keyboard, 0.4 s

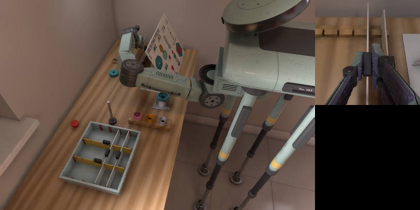R -109 835 1280, 17 72 68, 97 0 -24, 11. Base. Camera 910, 0 74 67, 100 0 0

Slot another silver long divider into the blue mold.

> r51 x11
